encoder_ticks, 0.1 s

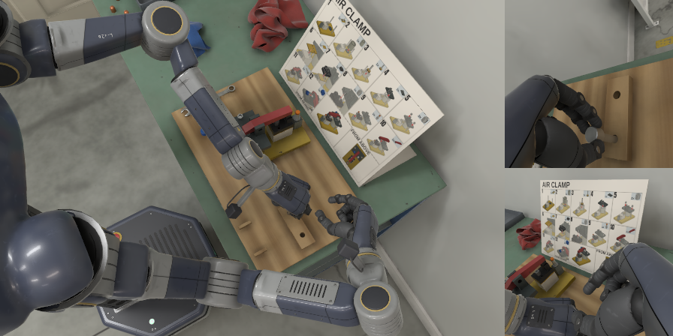R joints 29 41 11 76 59 -115 -10, 494 -276 258, -24 73 -64, 95 32 0, 11, tips 16 29 124, 15 66 125, 6 44 74, -10 40 66, -21 39 60. L joints -11 73 -105 66 48 -41 39, 467 -200 77, 12 7 -99, -53 85 -1, 12, tips 15 -33 124, 24 -59 126, 6 -60 125, -10 -40 59, -21 -40 54. Torso joints 697. Base. Camera 267 -411 1049, 16 33 -93, 88 -48 -2
2380,2519,2174,2910,2715,738,1935,11,16,29,124,15,66,125,6,44,74,-10,40,66,-21,39,60,1924,2879,853,2800,2599,1583,2493,12,15,-33,124,24,-59,126,6,-60,125,-10,-40,59,-21,-40,54,697,0,0,2048

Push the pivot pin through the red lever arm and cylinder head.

2380,2519,2174,2911,2715,738,1935,11,15,29,124,15,66,125,6,44,74,-10,40,66,-21,39,59,1930,2888,858,2814,2604,1572,2491,0,16,-49,119,23,-49,123,5,-52,122,-10,-41,58,-21,-40,53,697,0,0,2048
